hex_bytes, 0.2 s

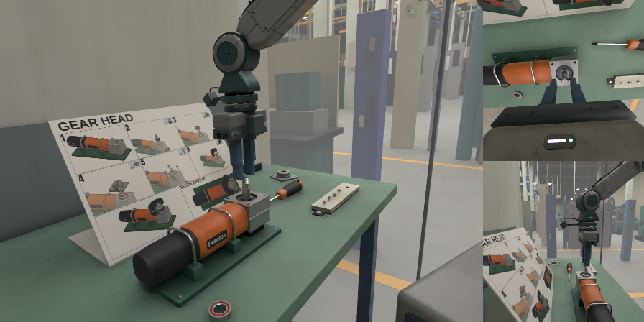R -5 171 568, 0 100 -1, 64 0 77, 26. Base. Camera 313, -1 25 97, 100 6 0

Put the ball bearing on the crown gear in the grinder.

7786F679E800800800B56800800800
